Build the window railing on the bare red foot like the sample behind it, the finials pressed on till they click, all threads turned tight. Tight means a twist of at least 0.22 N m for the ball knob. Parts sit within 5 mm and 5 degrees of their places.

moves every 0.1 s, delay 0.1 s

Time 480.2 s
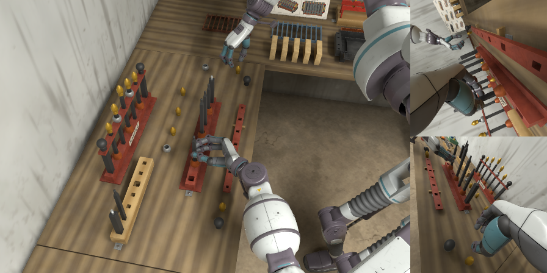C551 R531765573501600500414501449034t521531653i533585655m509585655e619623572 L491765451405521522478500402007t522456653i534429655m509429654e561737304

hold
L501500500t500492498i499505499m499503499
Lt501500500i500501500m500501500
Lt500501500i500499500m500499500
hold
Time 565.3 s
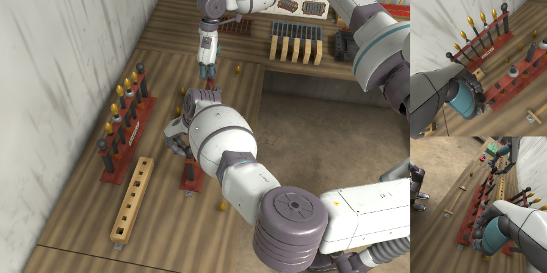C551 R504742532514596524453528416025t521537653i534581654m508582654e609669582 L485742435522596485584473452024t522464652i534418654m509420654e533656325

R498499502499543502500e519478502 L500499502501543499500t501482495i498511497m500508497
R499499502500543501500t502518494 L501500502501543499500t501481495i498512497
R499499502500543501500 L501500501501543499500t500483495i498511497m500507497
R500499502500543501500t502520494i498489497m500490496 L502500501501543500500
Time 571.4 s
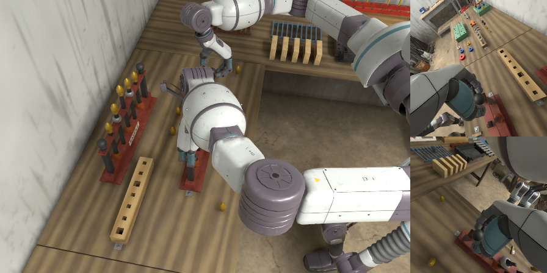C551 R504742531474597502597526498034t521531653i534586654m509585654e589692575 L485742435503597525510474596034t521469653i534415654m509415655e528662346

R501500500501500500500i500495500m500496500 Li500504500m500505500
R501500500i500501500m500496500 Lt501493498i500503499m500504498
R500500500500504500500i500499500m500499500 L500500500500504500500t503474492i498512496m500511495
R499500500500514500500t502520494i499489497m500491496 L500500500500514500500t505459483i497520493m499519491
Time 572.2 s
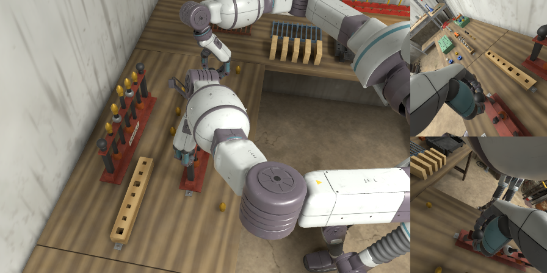C551 R504742531477596515584527453024t521537652i534581654m508581654e591690576 L485742435515597521553475581024t522463652i533418654m508420654e529659340

R498500499499557501500t505532488i497483495m500484494 L498500501500558500500t502470489i498517495m500514494
R498500500499555501500t504534487i497482494m499483493 L498500501500556500500t502474491i498515496m500512495e506500473
R498500500499554501500t504530489i498483495m499484494 L499500501501554500500t502478493i498513497m500510496e507495475
R498500501499551502500t503528491i498485496m499486495 L499500502501552500500t501480494i498512497m500510497e506496480
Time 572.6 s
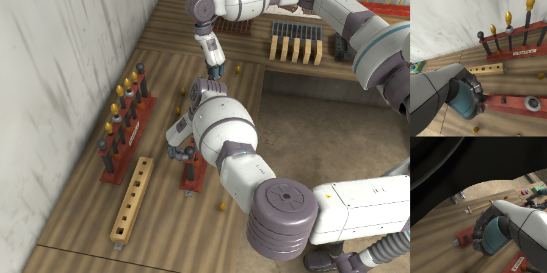C551 R504743531495596528522528407023t521537652i534581654m508580654e600681580 L485743435526596502595474515024t522463652i534418654m509420654e532657329

R498500501499548502500t503525492i498486496m500487495 L500500502501549500500t501481494i499511497m500509497
R498500501499546502500t503522493i498488497m500489496 L500500502501547500500t501483495i499510497m500508497e503512484
R498500501499544502500t502519495i498490498m500491497 L500500501501545500500
R499500502499543502500t502517495i498491497 L500500502501544499500t501482495e501515492
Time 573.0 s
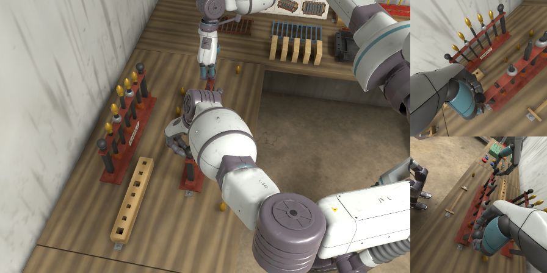C551 R504743531513596525456528415024t521537652i534581654m508580654e609669582 L485743435522596484581473448025t521464652i534418654m509419654e533661323

R499500503499543502500t502515496i498492498m500492497e517476501 L501500501501543499500t502479494i498511497m499510496
R499500503500543501500t502513497i499493498m500493498 L501500501501543499500t502477493i498512497
R500500502500543501500t502515496i499492498m500492497 L501500501500543500500
R500500502500543502500t502517495i499490497m500491497 L501500501500532500500e498514505
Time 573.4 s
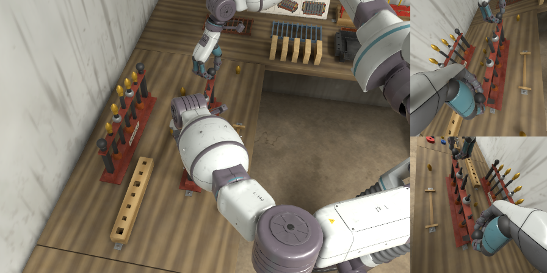C551 R504742532524596515418528450025t522536653i534581655m508581654e614663582 L485743435511596476542473413024t521464653i534418654m508420654e533666322

R500500502500543502500 L500500501500515500500
R501500502500543501500 L500500500500504500500
R501500502500545501500t502518495
R501500502501547501500t502519494i498490497 Lt502479494
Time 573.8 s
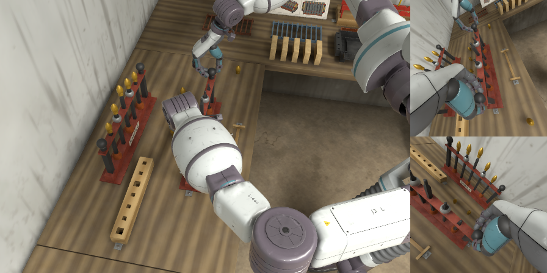C551 R504742532526596496405526516024t522536653i534581654m509580654e615659582 L485743435504596474515473405024t521464653i534418654m508420654e532670324

R501500501501549500500
R501500501501551500500t502519495
R502500501501554500500
R503500501501557500500
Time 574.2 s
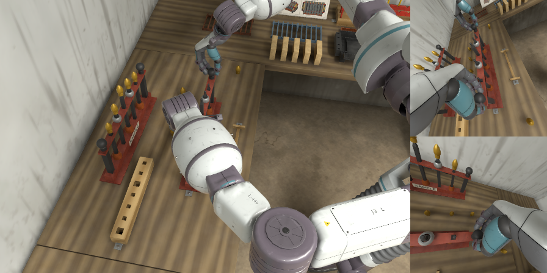C551 R504742532518597482433526570024t522537652i534581654m509581654e611665582 L484743435504596473515473405024t521464653i534418654m508420654e532670324

R502500500501554500500 Lt502479494i498511497m500509497
R501500500501533500500
R501500500501512499500t502517495
hold
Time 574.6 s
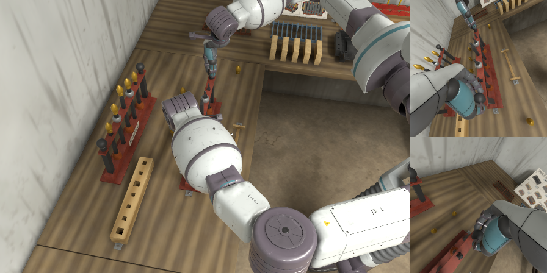C551 R504742532500597475494525597024t521536653i534581654m509581654e602680580 L484743435504596473515473405024t521464653i534418654m508420654e532670324

Rt502510498i498494499m500494498 Lt501480494m500508497
Rt501507498i499496499m500496498 Lt501481494
R499500500t500502500i500499500m500499500
R499501499500497499500t499500500i501500500m500501500
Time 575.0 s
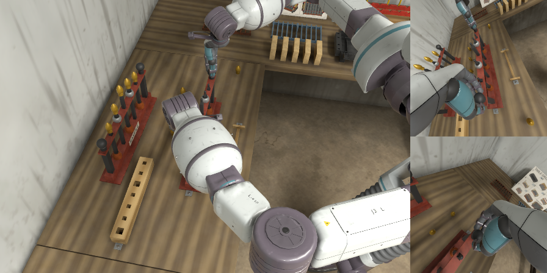C551 R504742532501597475495525597025t522536653i534582655m509581654e602681580 L484743435504596473515473405025t521464653i534418654m508420654e532670324

R498501499500487499500
R498500500500475500500t500500499i500501500m500501500
R498500500499461500500t500499500m500501500 Lt502479494m500509497
R499500499499452500500t500498500i499503500m500502500
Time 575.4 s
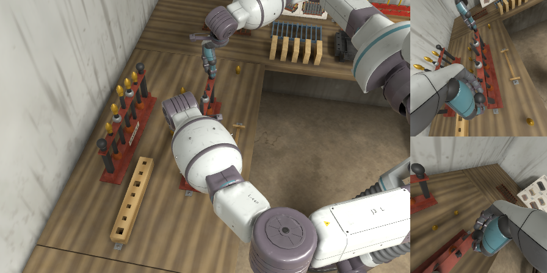C551 R504743532509597477471525592029t522534653i535583655m509583655e606675581 L484743435504596474515473405025t521464653i534418654m508420654e532670324

R499499499500448500500t500498500e524464504
R499499500499448501500m500502499
R498499500499450501500
R500501499499453500500t500499500
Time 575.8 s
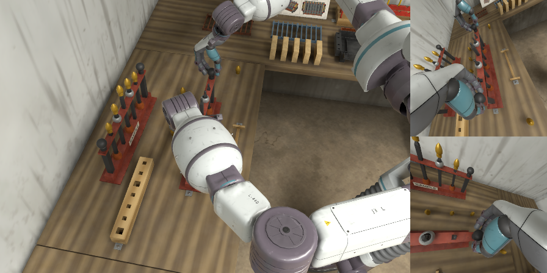C551 R504742532524596489416526547033t522532653i534585655m509585654e613662582 L484743435504596474515473405024t521464653i534418654m508420654e532670324

R500500498499455500500 Lt502481495m500508497
R499500499498457500500
R499500499499458501500
R500500499499458500500
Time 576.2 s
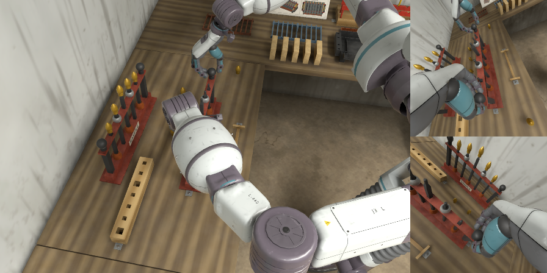C551 R504743532527596505405527486034t522531653i534585655m509586654e615660582 L485743435504596474515473405025t521464653i534418654m508420654e532670324

R500499498499459500500 L500500500
R500499499499472500500 Lt502482495i498510497
R500500500499488500500 Lt502483495m500507497
hold
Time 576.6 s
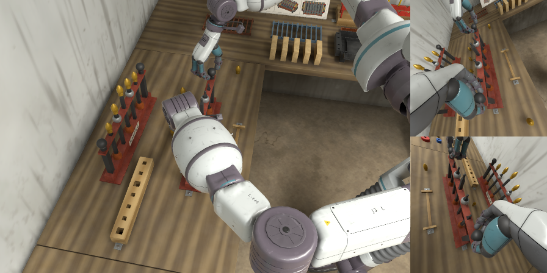C551 R504743532521596517422527443034t522531653i534585655m509586654e613662582 L484743435504596473515473405025t521464653i534418654m508420654e532670324

Lt502482495
Ri500498500 Lt502478493i498513496m500510496
R501500499t500503501i500494500m500496501 L500499500500507499500t504464485i498520493m500516493
Rt500504501 L500499500501515499500t506455480i497524491m499521491
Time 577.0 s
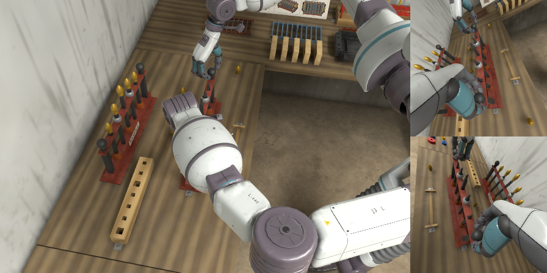C551 R504743531521596516422527443032t522532653i534583655m509585654e613662582 L485743435503596473511473404024t521463653i534418654m509420654e532670325

R501500499t500504500i500495499m500496500 L500499501501519500500i497525491
R501500499500501499500t500505499i499496499 L500499501500519500500m499522491
R501501500500506499500t502524492i498487496m500489495 L501499501500519500500t506458481m499520491e497504509
R500501501500514500500t504535487i497482494m499484493 L501499501500520500500t505461483i496523492m499518492
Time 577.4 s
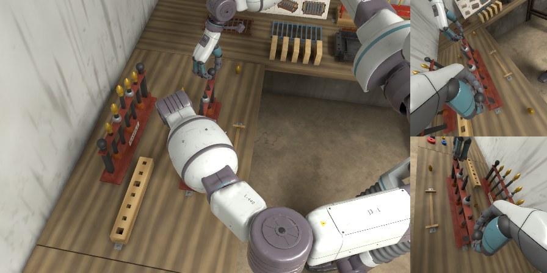C551 R504743531523596515421527446026t520535653i534580655m509581654e613662582 L484743435496596474484473405023t521463652i535419654m509420654e531674327

R500500501500518501500t505533488 L501499500500520500500t504465486i496520493m499516493
R500499500500519501500t505533488i497482494 L501499500500520499500t504469488i496519494m500514494
R500500501500519500500t505531489 L501499500500520499500t503471490i497518495m501513495
R500500501500519500500t505529490i498483495m500487495 L501499500500520500500t503472490m501512495e497502511
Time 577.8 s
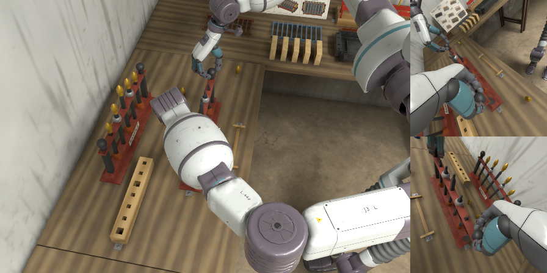C551 R504743531526596509409527469024t520536653i534580655m508581654e615660582 L484743435489596476457474414023t522463653i534418655m508421654e530677331

R500500501500519501500t505528490i498484495 L501500500500520500500t502473491i497518495
R500500500500519501500t505526491i498485495m500488495 L501500500500520500500t501475492i497517495m500511496
R500500500500519500500t505525492i497486496m500489496 L501499499500519499500t501476492i497516495
R500500500500519500500e500503500 L501500499500519499500e498500510
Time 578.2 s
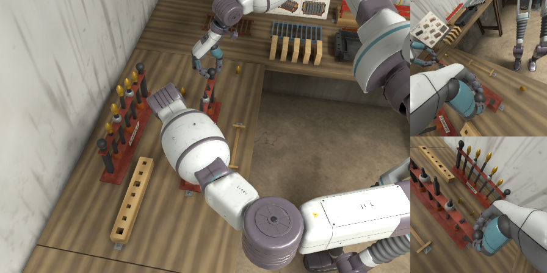C551 R504743531527596501404527496024t520536653i535580655m508581654e616658582 L484743435482597481434474429024t522463653i534418655m509420655e529678336

R500500501501519500500t505529490i497484495m500487495 L501500499500520500500t501474492
R501500500501519500500t506531489i497482494m500486495 L501499499500520500500t502471490i497518494m500513495
R501500500500519500500 L501500499500520500500t502470489
R501500500500519501500t505525492i497486495m499489496 L501500499499520499500e499498511
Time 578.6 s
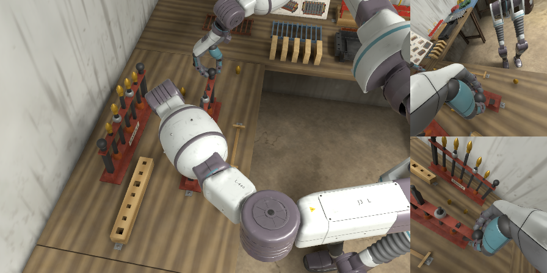C551 R504743531526596494406527523024t520536653i535580655m509581654e615660582 L484743436477597487417474451024t522463653i534418655m509420655e529679339

R501500500501519500500t506526491i497485495m499488495 L501500499499520499500t501471490
R501500500501519500500t506529490i497484495m499487495 L501500499500519500500
R500500500500515500500t507531489i497482494m500486494 L500500498500515500500
R500500500500510500500t507532488m500485494 L500500498499511500500
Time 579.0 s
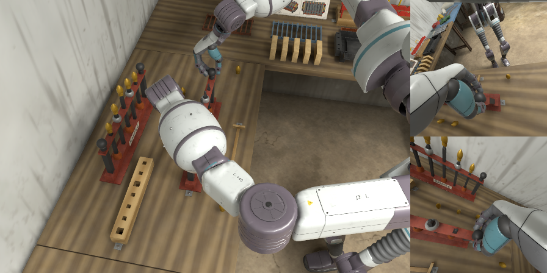C551 R504743531523596488415526546024t519536653i535580655m508581654e614661582 L484743436475597493407474474024t524463653i534418655m509421655e528678343

R500500500500507500500i496482494 L500500498499508499500
R501500500501506500500t508531489 L500500498500507499500
R501500500501506500500 L500500498500507500500t498472490m500511495e499496503
R500500499500500500500 L500500499500500500500
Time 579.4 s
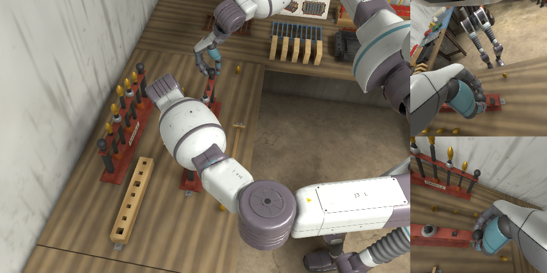C551 R504743531522597486420526554024t519536653i534580655m509581654e613663582 L484743436475597496405474484023t525463653i534417655m509421655e528678345

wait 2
Lt497472490
hold
Rt509530489m499486494 Lt497476492i498516495m500510496
R500499499500506501500 Lt498490497i499507498m500504498
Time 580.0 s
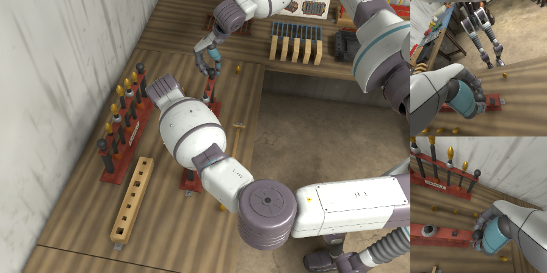C551 R504743531523596486419527552024t520536653i534580655m509581654e613662582 L484743436475597495405474481024t524463653i534417655m509421655e528677344

R500499500501514501500 Lt500501500i500499500m500499500
R500499500501519501500
R500499500500520500500 Lt500501500m500499500
R500499500500520500500 Li500499500
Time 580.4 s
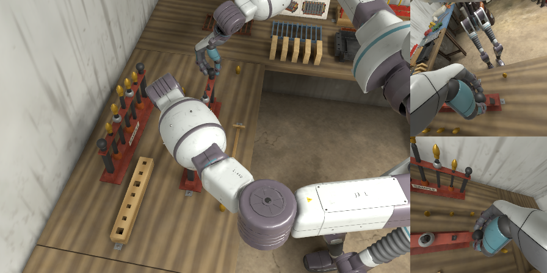C551 R504743531518597482432526569024t518537652i534580655m508581654e611665582 L484743436475597495405474481028t524465653i534416655m508419655e528678345

R500499500501520500500 Lt500502500i500498500m500498500
R501499500501516500500t513530489 Lt500503500i500496500m500497500
R501499500501511500500 Lt500503500i500497500m500497499
R500500500500496500500 Li500499500
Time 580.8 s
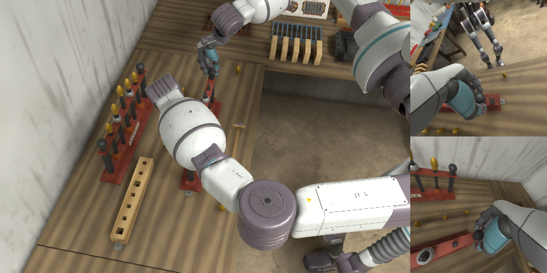C551 R504743531514597478448526582023t522537652i534578654m508582654e608670582 L484743436475597495405475482034t524468653i534412655m508416655e528678344

Rt509528490i497484494 Li500502500
Lt499500500m500499500
Rt504528490 Lt498500500
hold
R500499500500504500500t503532488i497481494m500483494 Lm501500500
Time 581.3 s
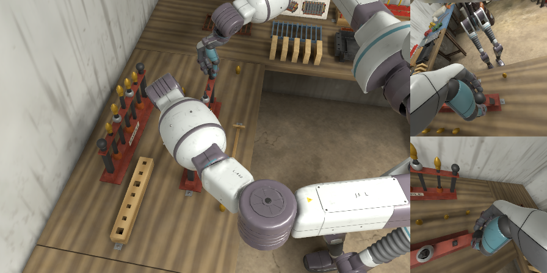C551 R504743531515597479443526578022t526538652i534579654m508581654e609668582 L484743436475597495405475482034t523469653i534414655m508415654e528678345

R501499501501511500500t503533487i497481493 Lt499500500
R501499501501516500500m500483493
R501499501501518500500t504531488i496483493
R501499501500518500500t505530489i496484494m499483493
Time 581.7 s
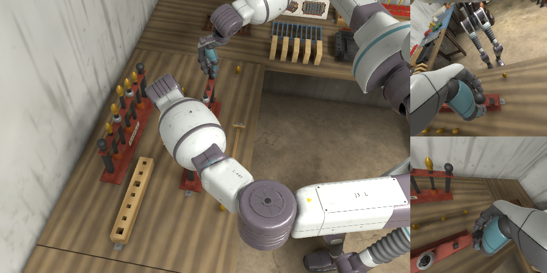C551 R504743531512597477456525586022t522538652i535577654m509582654e607673581 L484743435475597495405475482034t522469653i534414655m509415654e528678344

R502499501500518500500t507528490i496485495m499483494
R501500500500497500500i497486495
Rt510528490 Li499501499
hold
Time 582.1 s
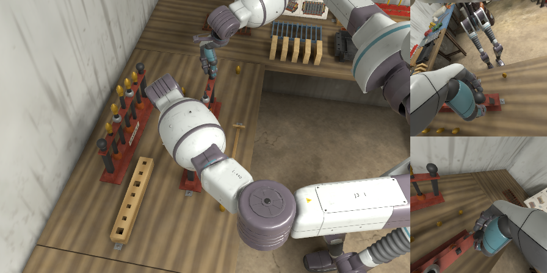C551 R503743531509597476466526590022t519538652i534577654m508583655e606675581 L484743436475597495405475482034t522469653i534414655m509415654e528678344

Li500501500
hold
R500500500500500500500t508527491
hold
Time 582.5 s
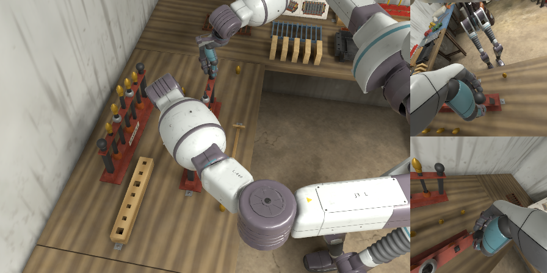C551 R503743531510597476461526589022t521538652i535577654m508583655e606673581 L484743436475597495405475482034t522469653i534414655m509415654e528678345

hold
hold
Rt506522493i497489496m500487495 L500488500
R501499500t502508498i499496499m500495498 L500477500500499500500
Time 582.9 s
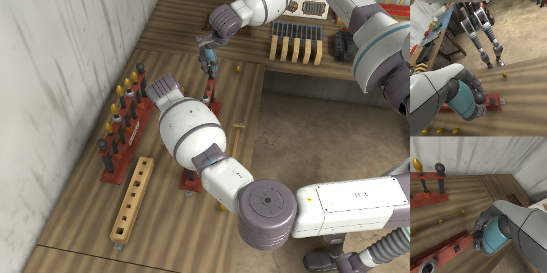C551 R503743531510597476461526588022t521538652i535577654m508583655e606673581 L484742436475597495405475482034t522469653i534414655m509415654e528677344

Rt500499500i500501500m500500501 L500476500501495500500
Rm500501500 L500486500502489499500
Rt500499500 L499493500503482498500e502498488
R500497500i500500499m500500499 L499496500503476498500
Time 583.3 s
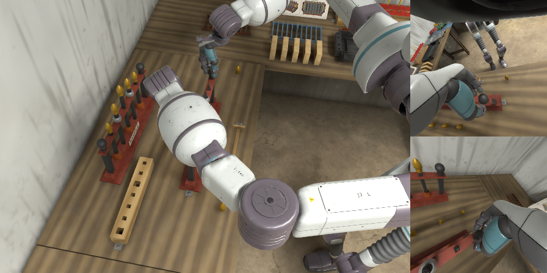C551 R504743531510597476461526589026t521536653i535580654m508585655e606673581 L484734436476597494408476471034t522469653i534415655m509415654e528674342

R500487500t500498500i500502500m500502500 L499498499504472498500
R500477499501499500500t500496500i500503500m500503500 L500499499505471497500e505506475
R495478498501494501500i499503500m500503499 L500497499506470497500
R490488496500487502500i499503500m500501499 L499496499505470497500
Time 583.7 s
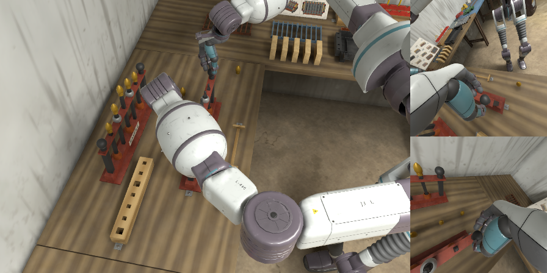C551 R503736531510597477460525588031t521533653i535582654m508587655e606673581 L484733436483598491426481435034t522469653i534415655m509415654e530676333

R482498494500479503500m500499499 L499497500505470497500e507501473
R476504493500473503500m501497500 L499497500505470498500
R475510492500469504500i500501500 L498497500506469498500
R476514491499467505500 L499497499506469498500e509497473
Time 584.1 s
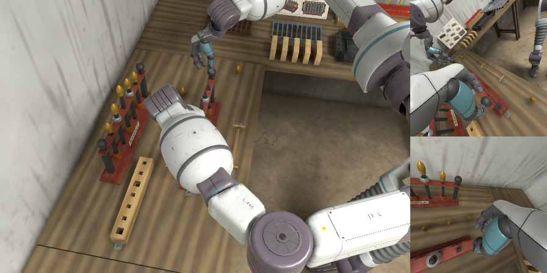C551 R495736528514597481433523570033t521532652i534584654m509586654e605675581 L484732436490599491461488409034t522469653i534415655m509415654e533676322

R479517492499467505500t501499501 L499497498505470498500
R482519493500467506500 L500497499505471498500e510489475
R485523494500468506500 L500499500505472498500
R487524495499468505500 L499498499505474498500
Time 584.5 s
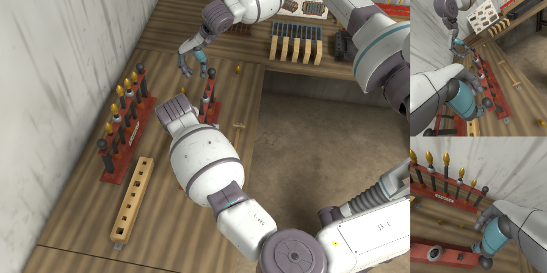C551 R487743525515598488406518530034t521531653i534585654m509585654e604677581 L484731435497600495504495400034t522469653i534415655m509415654e536672312

R487524495499467505500 L500498499504479499500
R487525496499467505500 L500499500503486499500
R487525496499467505500 L500499500502493500500
R487524497499468505500 Le501495498
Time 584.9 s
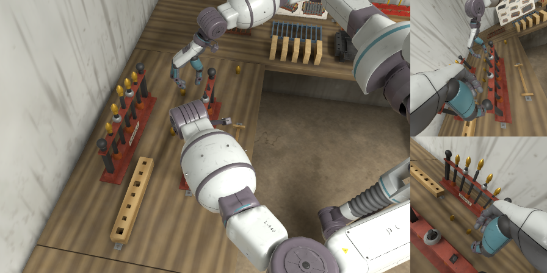C551 R482753523513599495402512483034t522531653i534585654m509585654e602683580 L484730436500600499531499405034t522469653i534415655m509415654e538669308

R487524497499468505500
R487524497500467505500 L500500500500500500500
R488524496500467505500
R488524496500468505500e478534486
